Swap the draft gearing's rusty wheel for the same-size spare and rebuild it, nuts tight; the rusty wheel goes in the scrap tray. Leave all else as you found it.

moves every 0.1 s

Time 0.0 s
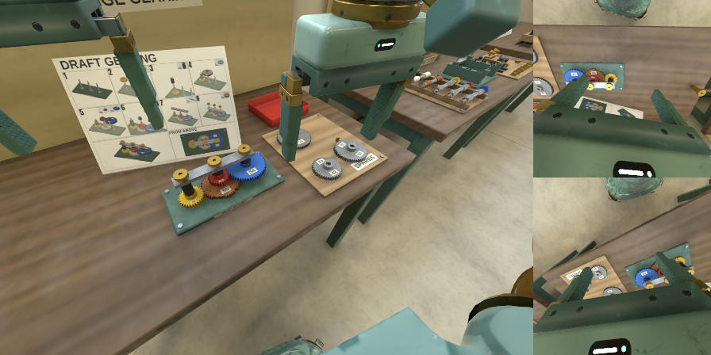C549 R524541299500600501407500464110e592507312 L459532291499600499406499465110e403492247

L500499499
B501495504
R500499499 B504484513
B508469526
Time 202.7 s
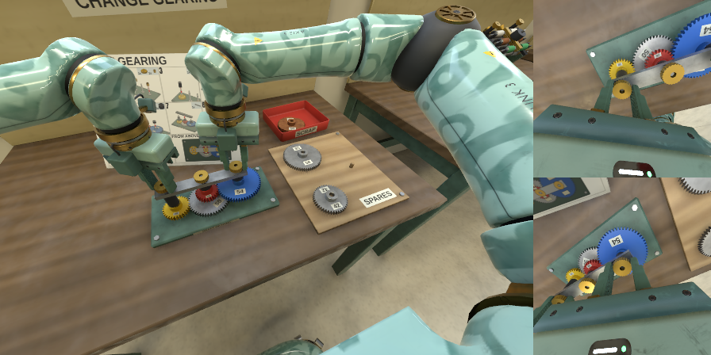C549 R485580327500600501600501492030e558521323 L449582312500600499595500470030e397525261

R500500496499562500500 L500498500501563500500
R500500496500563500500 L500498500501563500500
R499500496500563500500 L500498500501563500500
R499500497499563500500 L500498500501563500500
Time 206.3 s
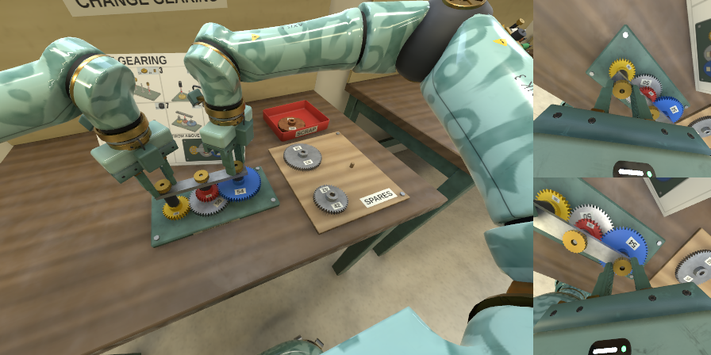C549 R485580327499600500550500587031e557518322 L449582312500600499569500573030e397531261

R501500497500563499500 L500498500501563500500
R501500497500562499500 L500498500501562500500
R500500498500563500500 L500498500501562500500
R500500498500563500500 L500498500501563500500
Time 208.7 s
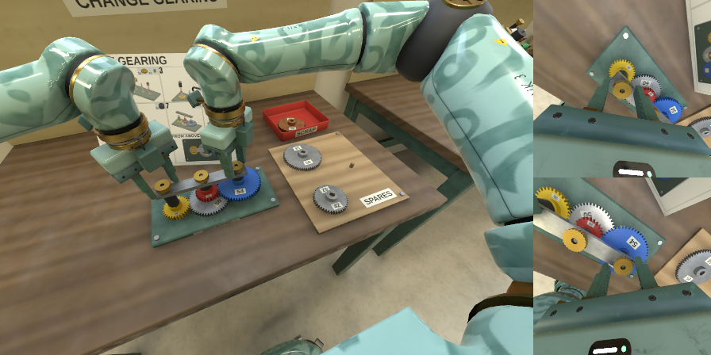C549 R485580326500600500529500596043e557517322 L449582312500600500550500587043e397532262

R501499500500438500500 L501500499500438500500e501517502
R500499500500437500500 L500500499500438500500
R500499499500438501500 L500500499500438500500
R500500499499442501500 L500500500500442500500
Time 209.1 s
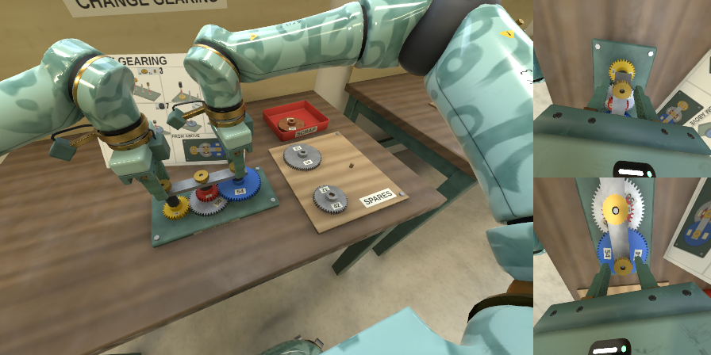C549 R485580327500600500443500582043e557515321 L449582312500600500463500593043e397538262

R501500500500463500500 L500500500500463500500
R500499500500486500500 L500499500500486500500
hold
R500499499500500500500 L501499499
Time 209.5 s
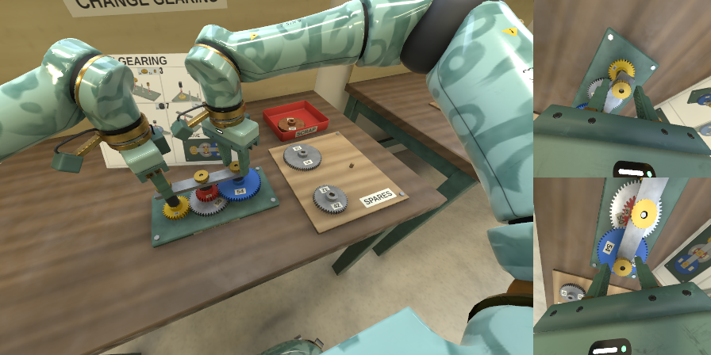C549 R485580327500600500419500559043e557514321 L449582312500600500434500575043e397540263

R500499499500504500482 L501500499500505500482
R500499499500525500500 L500500499500525500500
R501500500500548500500 L500499500500548500500
R501500499500561499500 L500499500500560500500
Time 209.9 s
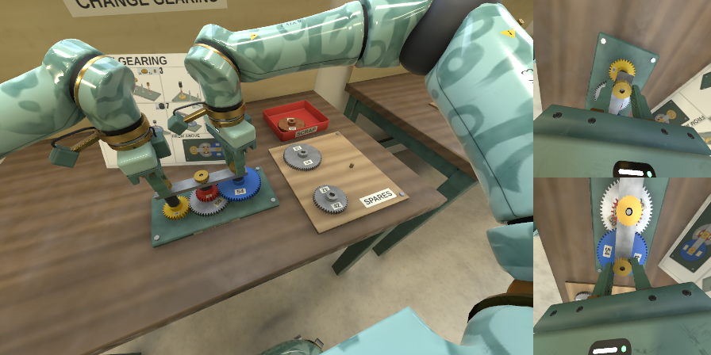C549 R485580327499600500443500583031e557515321 L449582312500600500464500593031e397538262

R502500499500563499500 L500499500500563500500
R501500498500563499500 L500499500500564500500
R501500498500563499500 L500499500501563500500
R502500498500563499500 L500499500501563500500
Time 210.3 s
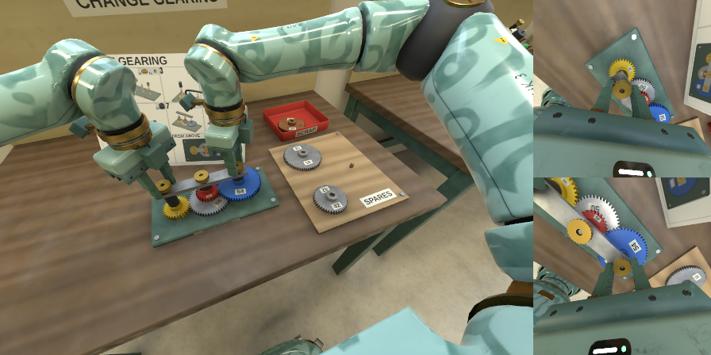C549 R485580327500600500530500595031e557517322 L449582312500600499550500586031e397532262

R502500497500563500500 L500499500501563500500
R501500497500563500500 L500499500501563500500
R501500497499562499500 L500498500501563500500
R501500496499562499500 L500498500501563500500
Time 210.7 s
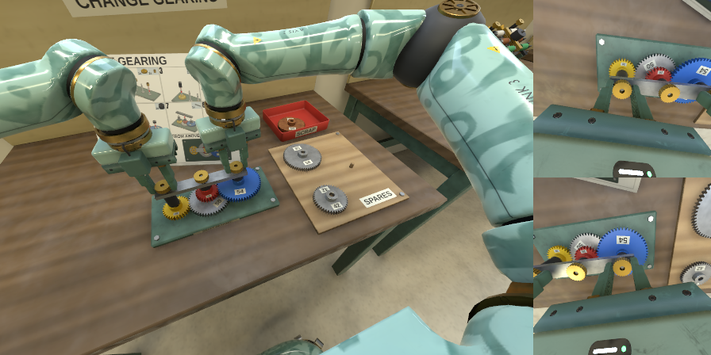C549 R485580327499600501593500536030e557520323 L449582312500600499599500513031e397527261

R501500496499562499500 L500498500501562500500
R500500496499563500500 L501498500501562500500
R500500496499563500500 L501498500501562500500
R500500496499563500500 L501498500501563500500
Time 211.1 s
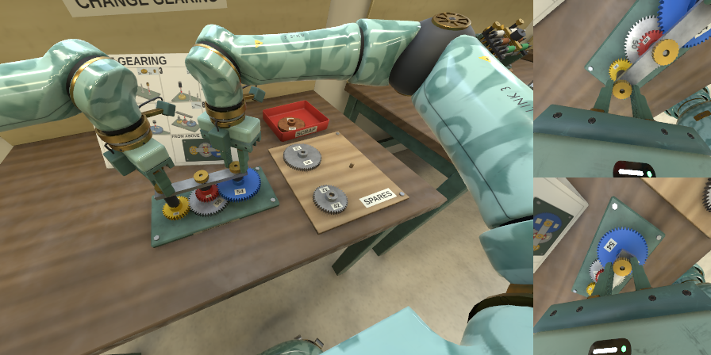C549 R485580327500600501586501449030e558523323 L449582312500600499573500431031e398523261

R499500496499563500500 L501498500501563500500
R499500496500563500500 L501498500501563500500
R499500497500554500513 L501498500501554500512
R498500497499513500500 L501498500501513500500
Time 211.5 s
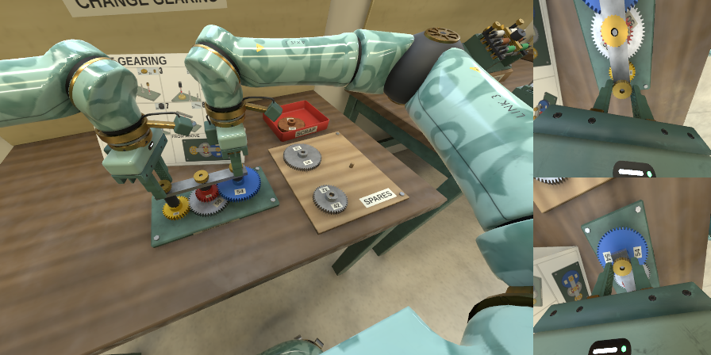C549 R485580327500600501518501402044e558527324 L449582312500600500495500400043e398519260

R499500498499468500500 L500499500500467500500e498508501
R500500499499443501500 L500500499500443499500
R501499500500438501500 L500500499500438499500
R501499500500437501500 L500499499500438500500
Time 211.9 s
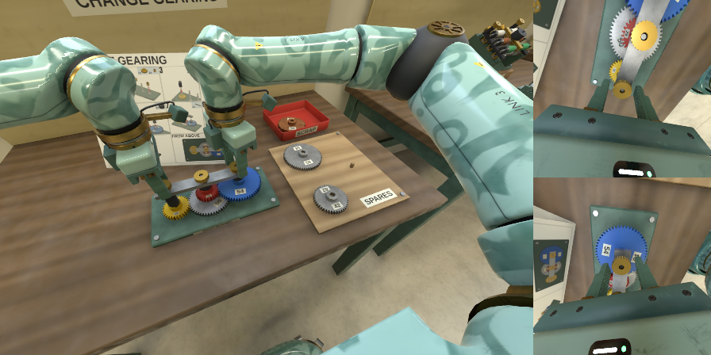C549 R485580326500600500573500432043e558524324 L449582312500600500556500417043e397523260

R500499499500438500500 L500499499500438500500
R500499499500438500500 L500500499500437500500
R500499500500438500500 L500500500500437500500
R500499500500437501500 L500500500500437500500
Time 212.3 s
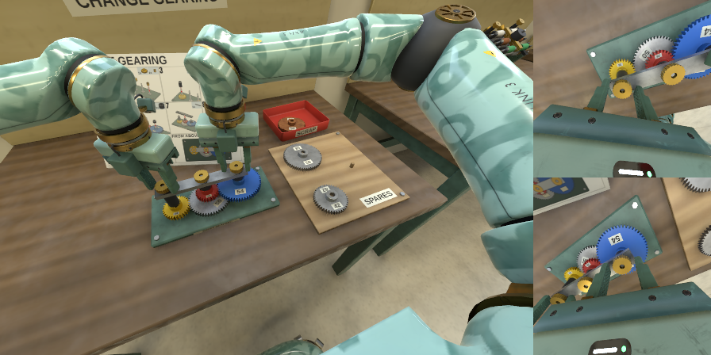C549 R485580326500600500599500515043e557521323 L449582312500600500600500493043e397526261

R500499499500438501500 L500500499500438500500
R500499499500437500500 L500500499500438500500
R500500499500437500500 L500499499500438500500
R500499500500438500500 L500499499500438500500
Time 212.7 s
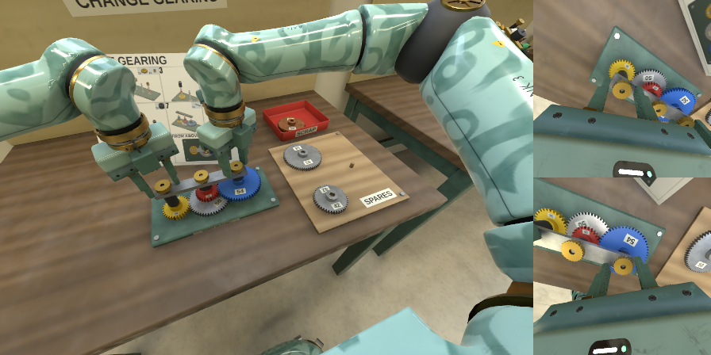C549 R485580326500600500550500587043e557518322 L449582312500600500568500573043e397531261

R501500499500438500500 L500500499500437500500
R500499499500438500500 L501500499500437500500
R500499500499437500500 L501499500500437500500
R500499500499437500500 L500500500500438500500
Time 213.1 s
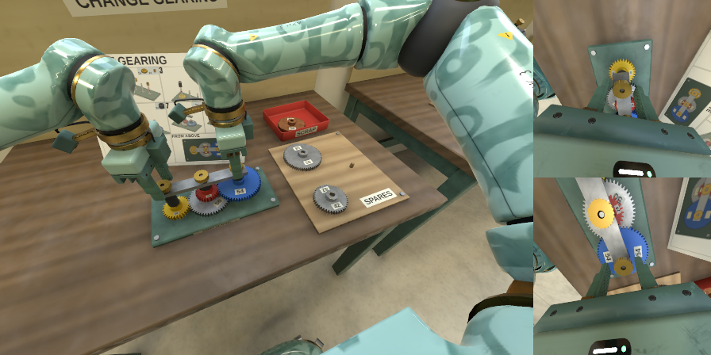C549 R485580326500600500463500593043e556515321 L449582312500600500485500599043e397536262

R501500500500441501500 L500500499500442500500
R501499499500463501500 L500500499500463500500
L501499499500485500500
R500499499500498500500
